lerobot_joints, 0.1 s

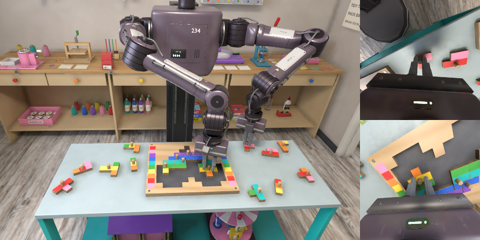R joints 90 -6 -114 68 -67 9 6, 481 71 33, 0 0 -100, -34 -94 0, 20. L joints 92 68 -120 127 -67 -16 114, 328 267 29, 1 0 -100, 51 86 0, 10. Torso joints 709. Base. Camera 1133 -96 651, -84 7 -53, 6 100 3
{"right_j1.pos": 90.3, "right_j2.pos": -6.4, "right_j3.pos": -114.4, "right_j4.pos": 68.0, "right_j5.pos": -67.3, "right_j6.pos": 8.9, "right_j7.pos": 6.0, "right_grip.pos": 19, "left_j1.pos": 92.2, "left_j2.pos": 68.2, "left_j3.pos": -119.5, "left_j4.pos": 126.8, "left_j5.pos": -66.7, "left_j6.pos": -15.9, "left_j7.pos": 114.5, "left_grip.pos": 10, "t1.pos": 709.4, "forward.pos": 0.0, "left.pos": 0.0, "turn_left.pos": 0.0}

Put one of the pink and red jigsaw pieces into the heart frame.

{"right_j1.pos": 90.4, "right_j2.pos": -6.4, "right_j3.pos": -114.3, "right_j4.pos": 68.0, "right_j5.pos": -67.3, "right_j6.pos": 9.0, "right_j7.pos": 6.0, "right_grip.pos": 23, "left_j1.pos": 95.4, "left_j2.pos": 68.6, "left_j3.pos": -120.4, "left_j4.pos": 128.4, "left_j5.pos": -68.2, "left_j6.pos": -14.2, "left_j7.pos": 114.9, "left_grip.pos": 0, "t1.pos": 709.6, "forward.pos": 0.1, "left.pos": 0.2, "turn_left.pos": 0.0}
